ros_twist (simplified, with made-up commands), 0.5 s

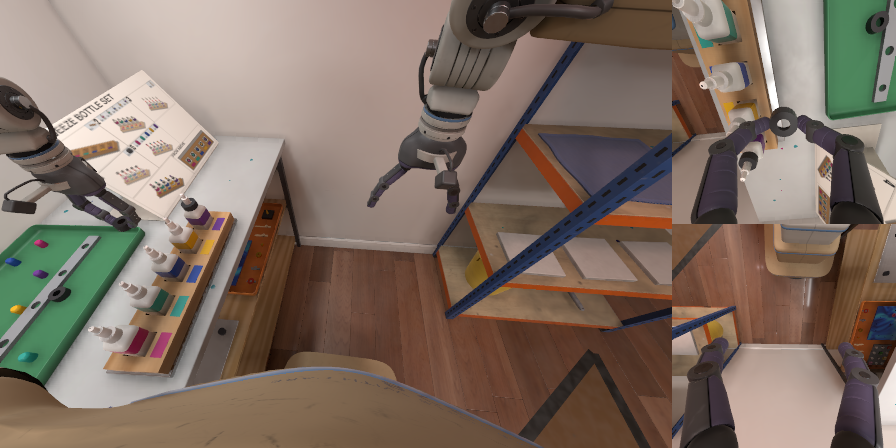R 397 -100 1067, 0 0 -100, 0 100 0, 126, tips 0 -74 146, 0 74 147. L 339 492 1008, 0 1 -100, 4 100 1, 27, tips 0 22 146, 0 -22 146. Base. Camera 96 10 1377, 61 7 -79, 11 -99 0

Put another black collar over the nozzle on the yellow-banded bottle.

right_twist: {linear: {x: 0.000, y: -0.001, z: 0.000}, angular: {x: 0.00, y: 0.00, z: 0.00}}
right_gripper: {position: 0.126}
right_thumb: {thumb_x: 0.000, thumb_y: 0.000, thumb_z: 0.000}
right_index: {index_x: 0.000, index_y: 0.000, index_z: 0.000}
left_twist: {linear: {x: 0.042, y: -0.136, z: 0.031}, angular: {x: 0.01, y: 0.00, z: 1.03}}
left_gripper: {position: 0.013}
left_thumb: {thumb_x: 0.000, thumb_y: 0.000, thumb_z: 0.000}
left_index: {index_x: 0.000, index_y: 0.000, index_z: 0.000}
cmd_vel: {linear: {x: 0.000, y: 0.000}, angular: {z: 0.000}}
